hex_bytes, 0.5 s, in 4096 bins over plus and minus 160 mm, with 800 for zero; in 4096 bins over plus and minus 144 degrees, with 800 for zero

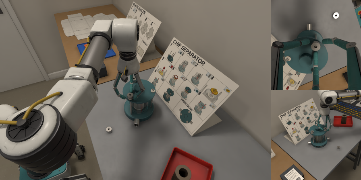R -30 532 485, 0 100 0, -79 0 61, 40, tips 0 -26 199, 23 13 199, -23 13 199. Base. Camera 705, -1 72 70, 100 1 0

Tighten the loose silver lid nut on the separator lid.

8007FF7FC8007FE49EC66800800800800800800800800800800800800
